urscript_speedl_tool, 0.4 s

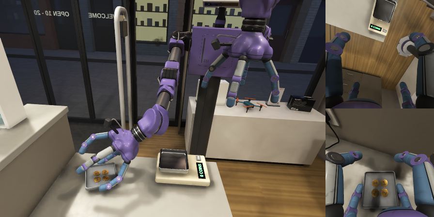R -225 475 472, -79 53 -30, 10 60 80, 135, tips 0 -75 181, 66 0 181, 8 79 181, -80 -8 181. L 255 199 552, 0 100 0, -87 0 49, 195, tips 0 110 179, 110 0 179, 0 -110 179, -110 0 179. Camera 544, 2 45 89, 100 -4 0

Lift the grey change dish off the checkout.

speedl(in_tool([-0.006, 0.004, 0.001, 0.00, 0.00, 0.00]), a=5) # right
rq_move(64) # right
set_thumb([0.000, -0.024, -0.005]) # right
set_index([0.050, 0.000, -0.007]) # right
set_middle([0.002, 0.056, -0.010]) # right
set_ring([-0.056, -0.001, -0.010]) # right
speedl(in_tool([0.000, 0.000, 0.000, 0.00, 0.00, 0.00]), a=5) # left
rq_move(0) # left
set_thumb([0.000, 0.000, 0.000]) # left
set_index([0.000, 0.000, 0.000]) # left
set_middle([0.000, 0.000, 0.000]) # left
set_ring([0.000, 0.000, 0.000]) # left
